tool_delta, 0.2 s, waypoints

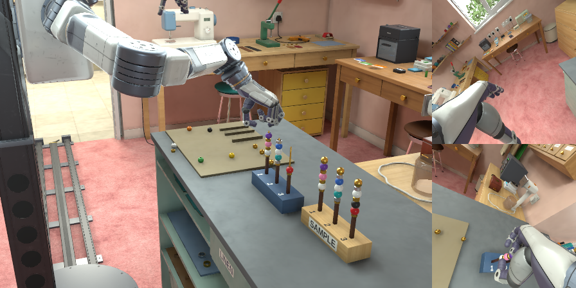R 123 432 1194, 1 100 0, 100 -1 -5, 15, tips 17 26 107, 17 68 108, 7 44 74, -10 41 66, -21 39 60. L -164 206 1893, 0 100 0, -79 0 -61, 96, tips 15 12 123, 21 -106 124, 4 -106 125, -13 -107 122, -28 -104 102. Base. Camera 591, 0 37 93, 100 0 0

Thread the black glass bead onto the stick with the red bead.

R556475515501500504499t500500500i500500500m500500499l500500499 L500500500 B500500500
